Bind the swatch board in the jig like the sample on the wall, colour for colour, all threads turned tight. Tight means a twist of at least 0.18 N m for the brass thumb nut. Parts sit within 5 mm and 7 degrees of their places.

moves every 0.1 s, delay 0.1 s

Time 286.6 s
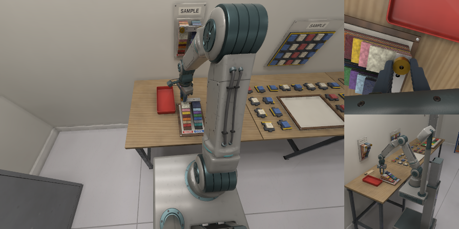C556 R518651382500600500468500595026e530530321 E495556

R499500501500558500500
R499500501500558500500
R499500501500559500500
R499500501500559500500
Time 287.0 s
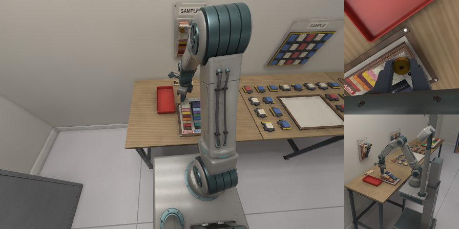C556 R518651381500600500558500581026e521530319 E495556

R500500502500559500500
R500500502500559500500
R500500502500558500500e480503498
R500500502501558500500
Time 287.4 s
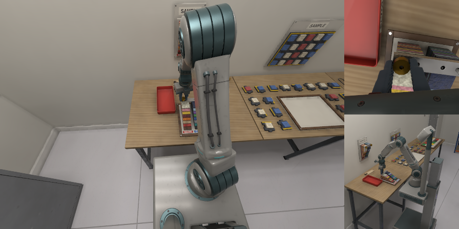C556 R518651381501600499598500520026e516530319 E495556

R500500502501559500500
R500500502500559500500
R501500502500559500500
R501500501500558500500
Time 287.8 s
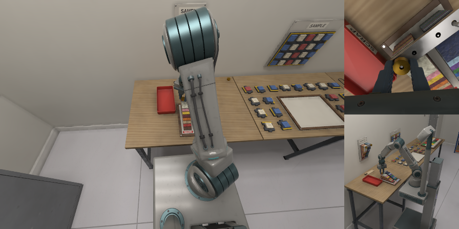C556 R518651381500600499573499432025e507533318 E495556

R501500501500558499500e477508498
R501500501500559499500
R501500501500559499500
R501500501500559500500
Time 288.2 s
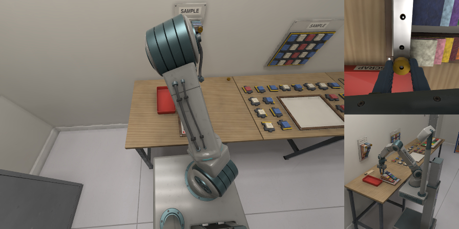C556 R518651381500600499497499400025e498536317 E495556

R501500501500559500500
R501500501500559499500e473515499
R501500500500558499500
R501500500500558500500
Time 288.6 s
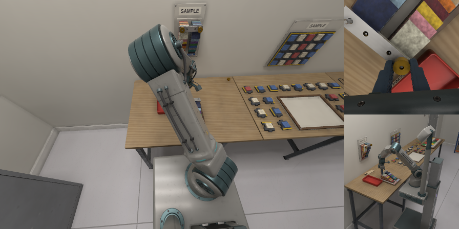C556 R518651382501600500423500437025e488541316 E495556

R501500500500559500500
R501500500500559500500e474521500
R500500500500552500500
R500500500499541500500
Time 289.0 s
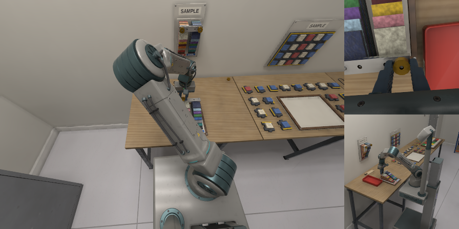C556 R518651382501600500401501515025e478549316 E495556

R500500500499526500500
R500500500500512500500
hold
hold
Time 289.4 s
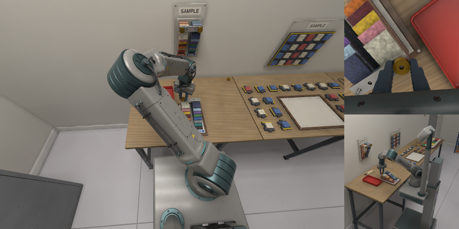C556 R518651382501600499411501546025e476551316 E495556

R500500500500500500515
hold
hold
hold
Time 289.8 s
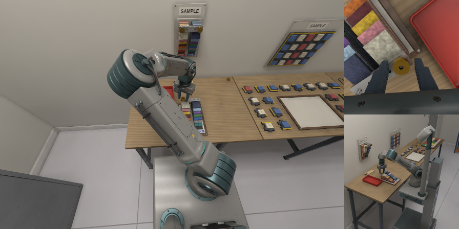C556 R518651382501600499411501546040e476551316 E495556

R500500500500497500500
R500500500500483500500
R501500500500467500500
R501499500500453500500
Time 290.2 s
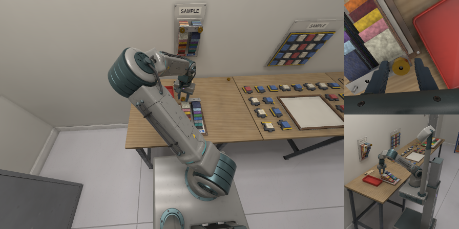C556 R518651382501600499405501531040e477550316 E495556

R500500500500445500500
R500500500500442500500
R500500500501441500500
R500499500501441500500
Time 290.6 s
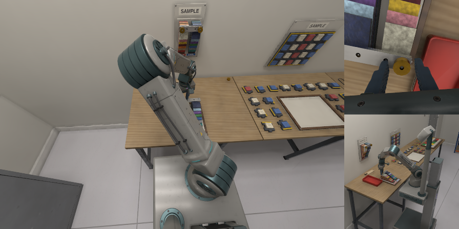C556 R518651382501600499411501455040e485543317 E495556

R500499500500441500500e521488501
R500500500500441500500
R500500500500441500500
R501499500500442500500
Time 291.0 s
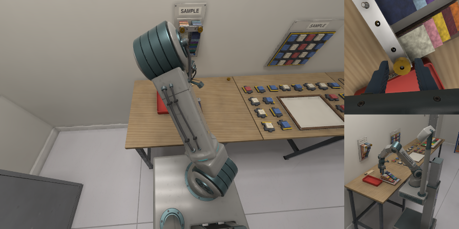C556 R518651382501600500476500403040e495537317 E495556

R500499500500442500500
R500500500500441500500
R500500500500441500500
R500500500500441500500
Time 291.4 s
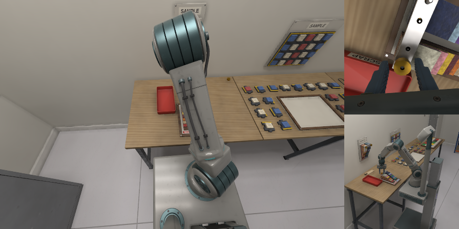C556 R518651382501600500558500418040e505533317 E495556

R500499500500441500500
R500499500500441500500
R500500500500441500500
R500500500500442500500e513498502
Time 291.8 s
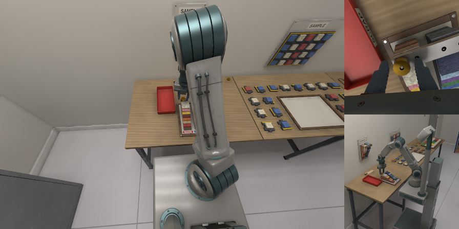C556 R518651382500600500599500490040e513531318 E495556

R500500500500442500500
R500500500500441500500
R501500500500441500500
R501499500500441500500
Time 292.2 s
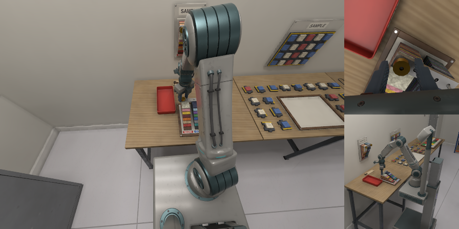C556 R518651382500600500565500576040e521530319 E495556

R500499500500441500500
R500500500500441500500
R500500500500442500500
R500500500500442500500
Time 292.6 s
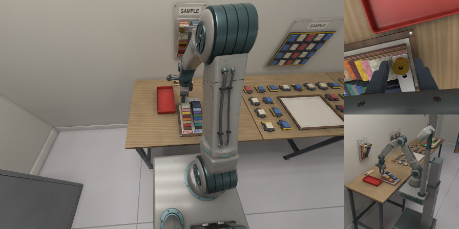C556 R518651382500600499496501600040e526530320 E495556

R500500500500441500500
R500500500500441500500
R500500500501441500500
R500500500500441500500e513501502
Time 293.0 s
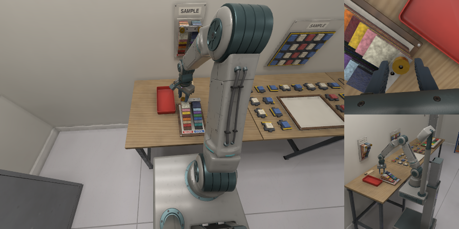C556 R518651382500600500422501563040e533530321 E495556

R500500499500443500500
R500500500500453500500
R500500500500466500460e517503503
R500500500500482500500
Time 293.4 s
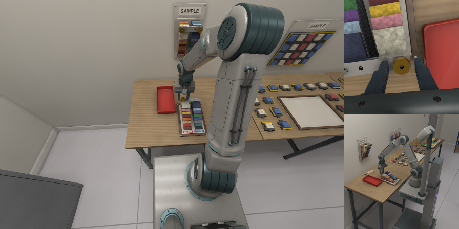C556 R518651382500600500400500494039e539530322 E495556

hold
hold
R500500500500503501500
R500500500500516500500
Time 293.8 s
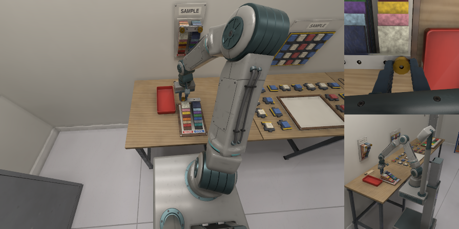C556 R517651382500600500401500485026e542531323 E495556

R500500500500532500500
R500500500500547500500
R500500500500554500500
R500500500500557500500
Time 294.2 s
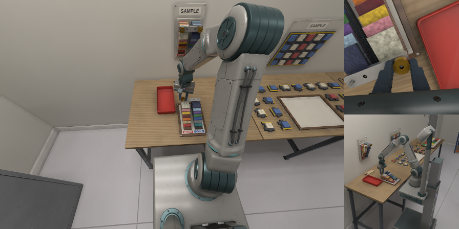C556 R518651382500600500406500534026e539530322 E495556

R500500500500558500500
R500500500500559500500
R500500500500558500500
R500500501500558500500
